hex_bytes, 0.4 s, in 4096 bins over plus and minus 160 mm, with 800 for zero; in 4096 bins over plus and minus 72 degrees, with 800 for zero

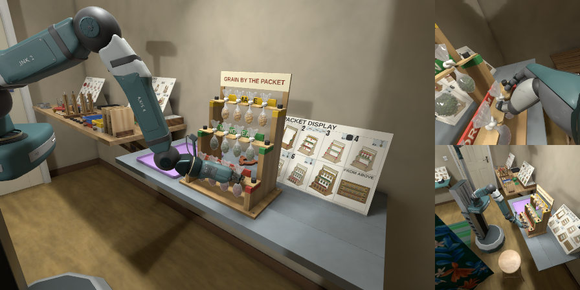R 74 324 637, 62 45 65, 72 1 -69, 19, tips 15 23 124, 15 71 126, 6 43 74. Base. Camera 446, 1 33 95, 100 -4 0

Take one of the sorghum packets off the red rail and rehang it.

8077F74A47A37E48129EC7FF7258008018DD800800800800800800800
